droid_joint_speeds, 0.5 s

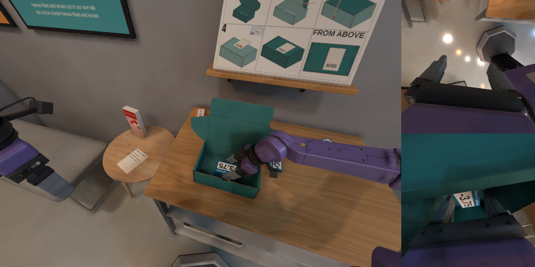R joints 115 68 57 128 86 52 151, 439 -144 40, 20 50 -84, -93 37 0, 68. L joints 163 80 57 129 66 147 -36, 310 300 254, 0 0 -100, -49 -87 0, 94. Torso joints 535. Base. Head -5 45. Camera 131 -7 553, 70 -6 -71, -8 -100 0

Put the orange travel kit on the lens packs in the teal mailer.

[0.24, 0.05, 0.14, 0.05, 0.16, 0.31, -0.07, 0.28, 0.00, 0.00, 0.00, 0.00, 0.00, 0.00, 0.00, 0.00, 0.000, 0.000, 0.000, 0.000, 0.00, 0.00]
